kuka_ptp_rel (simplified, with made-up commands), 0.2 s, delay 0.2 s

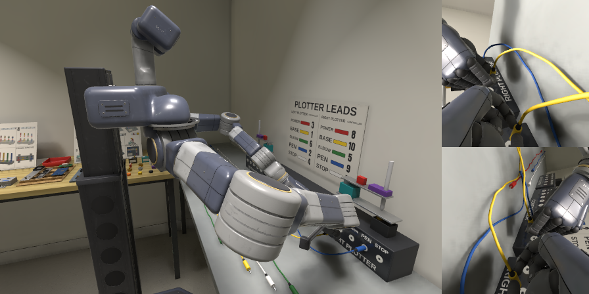R joints 72 85 -112 88 -39 33 56, 531 -272 45, 62 4 -79, -2 100 4, 1, tips 18 35 106, 19 57 108, 7 45 63, -10 43 55, -22 42 51. L joints 1 82 -105 80 44 -41 0, 530 -143 48, 63 11 -77, -3 99 12, 1, tips 18 -35 107, 18 -57 109, 7 -45 62, -11 -43 55, -22 -42 50. Torso joints 527. Base. Camera 39 -736 486, 29 92 -27, 95 -30 -1

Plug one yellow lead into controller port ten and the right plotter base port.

R: PTP_REL {A1 -0.06, A2 0.03, A3 -0.04, A4 0.08, A5 -0.02, A6 -0.12, A7 0.07}
R: GRIP(0.0)
L: PTP_REL {A1 0.29, A2 -0.07, A3 -0.05, A4 0.21, A5 -0.13, A6 0.06, A7 -0.01}
L: GRIP(0.1)
